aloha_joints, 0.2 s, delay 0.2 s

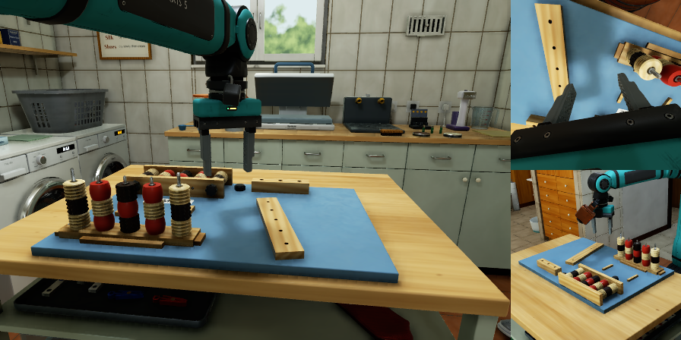R joints 16 -11 103 0 87 -43, 527 -136 1030, 0 1 -100, -44 90 0, 66. Camera -37 -218 1180, 96 6 -26, 6 -100 0
[0.288, -0.188, 1.800, 0.008, 1.525, -0.744, 0.60]

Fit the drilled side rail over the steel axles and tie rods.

[0.417, -0.083, 1.820, -0.002, 1.398, -0.608, 0.60]
